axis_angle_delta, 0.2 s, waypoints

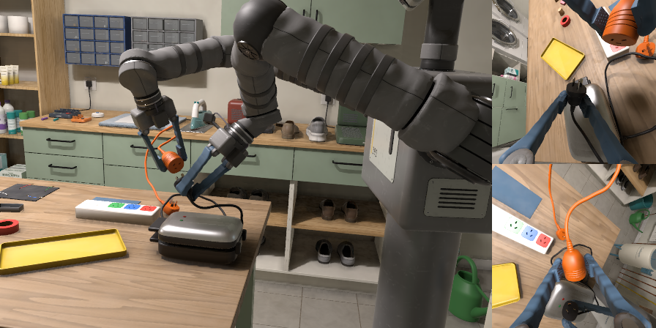R 572 -233 1040, -25 -31 -92, -79 -48 38, 44. L 511 -104 1001, 65 18 -74, -43 -71 -56, 25. Camera 376 899 1341, 0 -97 -26, -100 -1 4

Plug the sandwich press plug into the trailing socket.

right position: -0.5 3.3 1.0; rotation: -0.40 -0.11 -0.91 11.9; gripper: 3.4
left position: 0.6 2.6 -0.1; rotation: 0.51 -0.40 -0.76 9.9; gripper: 0.0
